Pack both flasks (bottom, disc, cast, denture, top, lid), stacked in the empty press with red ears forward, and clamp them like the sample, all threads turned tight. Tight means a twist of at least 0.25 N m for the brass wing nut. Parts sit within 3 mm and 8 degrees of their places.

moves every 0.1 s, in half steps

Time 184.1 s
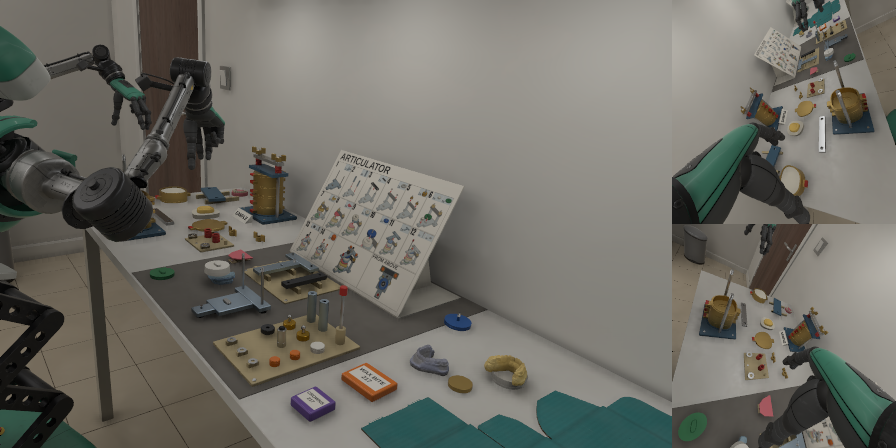C518 R428565543499600499501501600096t515488623i524604625m506606625r490540566l479539559e415567454 L345564662501600499406501535096t515512623i524395625m506395626r490460566l479461559e259545630

B494458480
B493453478
B492450476
B491447474
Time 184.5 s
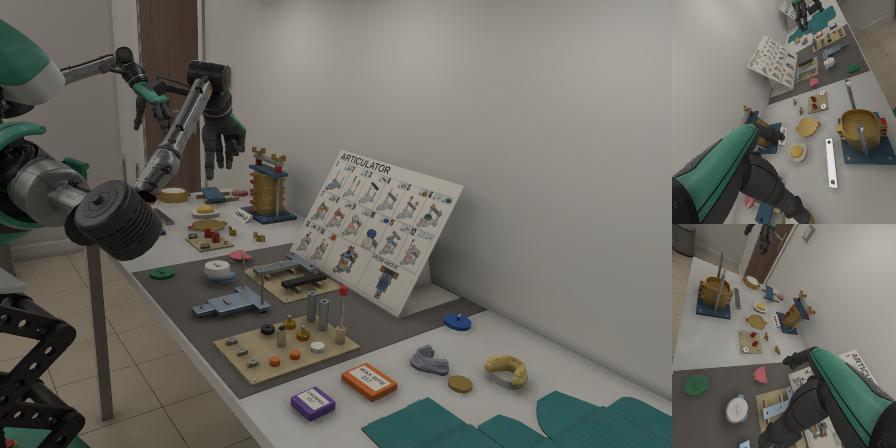C518 R444566521499600499507501600096t515488623i524604625m506606625r490540566l479539559e426567433 L369564645500600499409501541096t515512623i524395625m506395626r490460566l479461559e281545619

B491444473
B491441472
B491440472
B490440472
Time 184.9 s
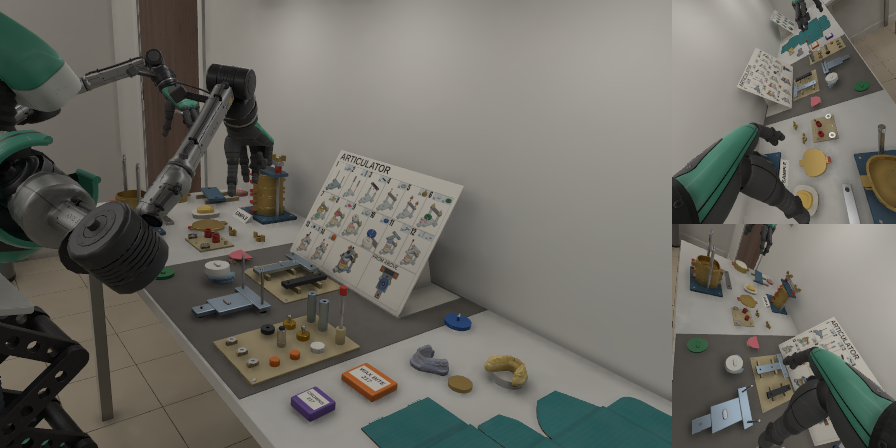C518 R462566492499600499516501599096t515488623i524604625m506606625r490540566l479539559e436567405 L398564621500600499413501548096t515512623i524395625m506395626r490460566l479461559e308545603

B490442472
B491443472
B491446474
B492449476
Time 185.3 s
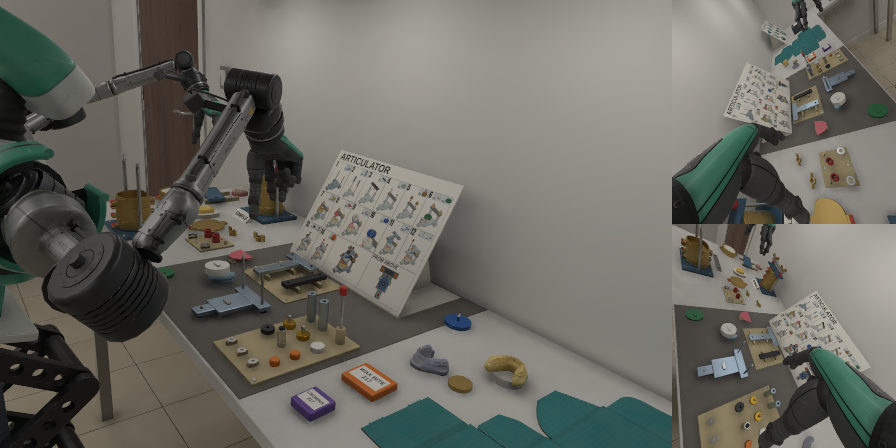C518 R477566461499600500524501597096t515488623i524604625m506606625r490540566l479539559e445567377 L423564595500600499417500555096t515512623i524395625m506395626r490460566l479461559e332545584

B493453477
L496500502 B494457479
B494462482
B495468485
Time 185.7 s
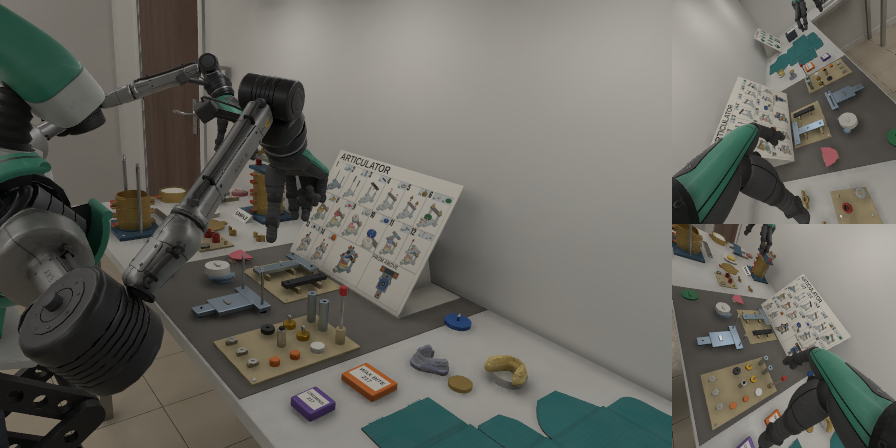C518 R488566437499600500530501596096t515488623i524604625m506606625r490540566l479539559e450567356 L442564574500600499420500560096t515512623i524395625m506395626r490460566l479461559e350545569

B496475488
B497482491
B498488494
hold
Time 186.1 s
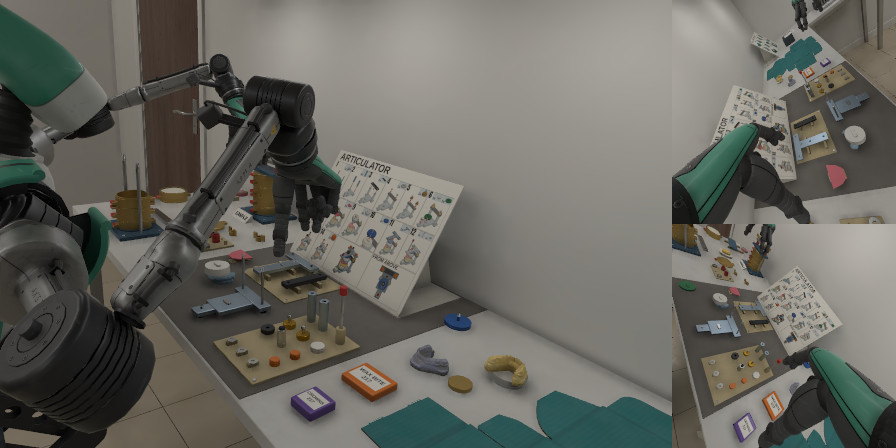C518 R492566425499600500532501595096t515488623i524604625m506606625r490540566l479539559e451567345 L450564564500600500422500563096t515512623i524395625m506395626r490460566l479461559e358545562

hold
hold
hold
hold
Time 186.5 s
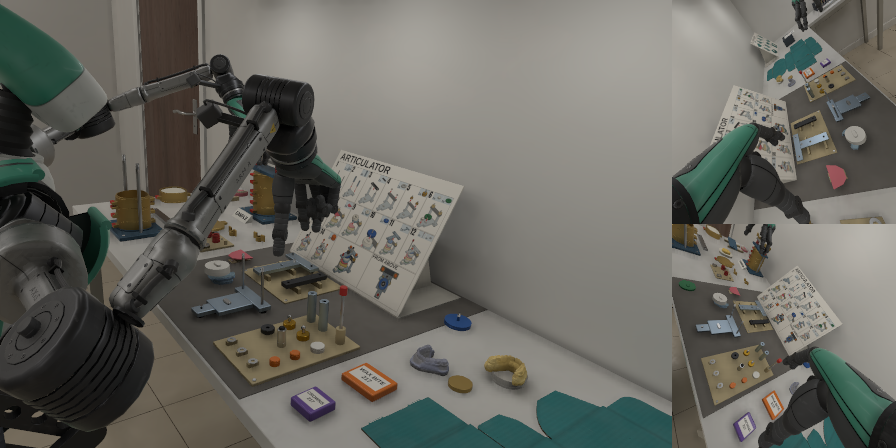C518 R491566426499600499532501595096t515488623i524604625m506606625r490540566l479539559e451567345 L450564565500600499422501563096t515512623i524395625m506395626r490460566l479461559e358545562

hold
Rm500499500
Ri498502499m499483499
Ri494502499m498456487
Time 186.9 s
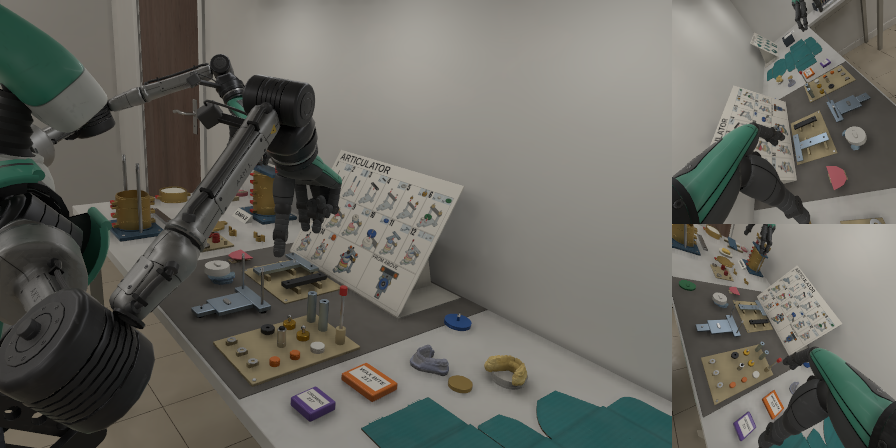C518 R491566425499600500532501595096t515488623i523604625m506601625r490540566l479539559e451567345 L450564564500600499422501563096t515512623i524395625m506395626r490460566l479461559e358545562

Ri493502499m499444462
Rt500499500i494502499m501460455
Rm501482468
hold
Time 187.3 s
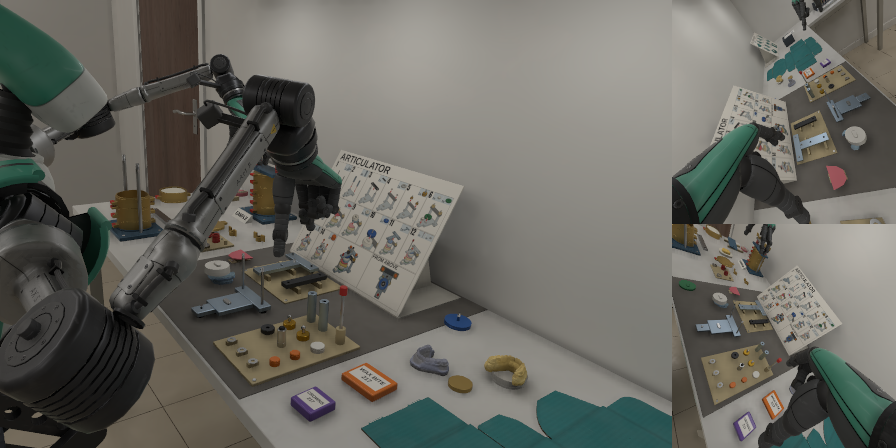C518 R491566425499600500532501595072t515488623i516605624m506545581r490540566l479539559e451567345 L450564564500600499422501563096t515512623i524395625m506395626r490460566l479461559e358545562

Rm500498493
hold
R507506501t500510502i500495502
R524518504500504500500t500516501i500489501
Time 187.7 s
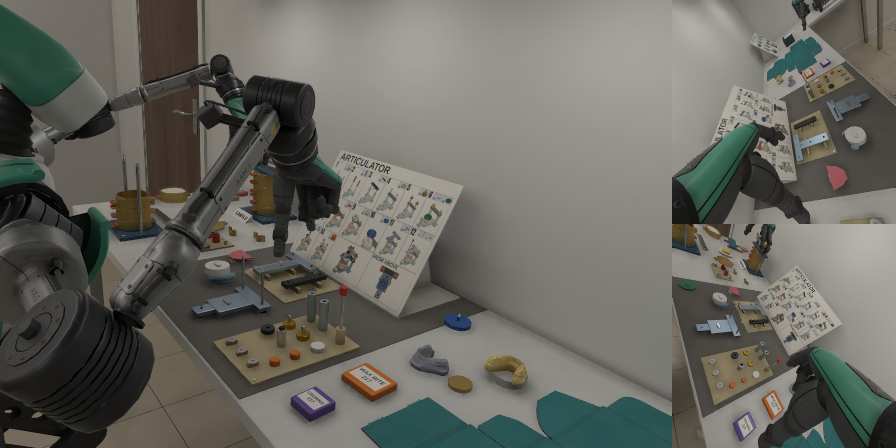C518 R492566425499600500532501595069t515490623i515604624m506543575r490540566l479539559e451567345 L450564564500600499422501563096t515512623i524395625m506395626r490460566l479461559e358545562

R546534507499506498500t500515499i500489501
R567550510499508498500t500511494i500488496
R581560511499510498500t500510488i500488488
R585564514498512496500t500510485i500487483
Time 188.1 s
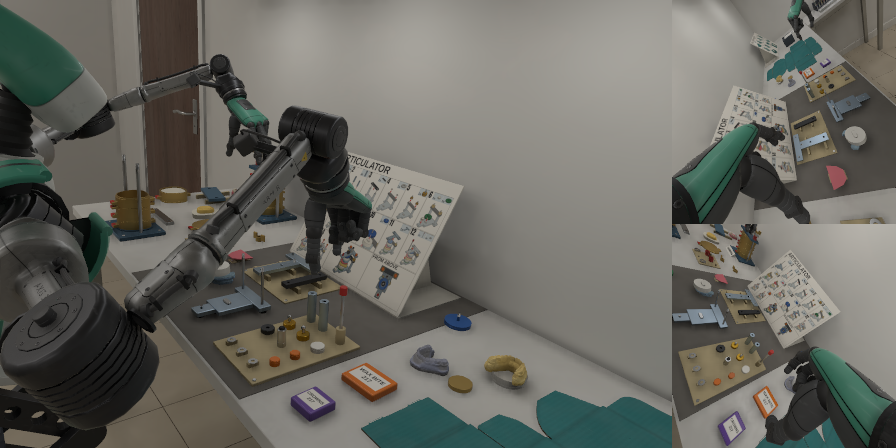C518 R503574427499600499537501593044t515507621i515589623m506543574r490540566l479539559e453566346 L450564564500600499422501563096t515512623i524395625m506395626r490460566l479461559e358545562

R585564514498512496500t500508497i500494498m500500499
R585564514500512496500t500500499i500501499m501500500
R585564514500512496500t500500498i500499499
R587564513500512496500t500507495i501491494m500500498r500500498l500500499
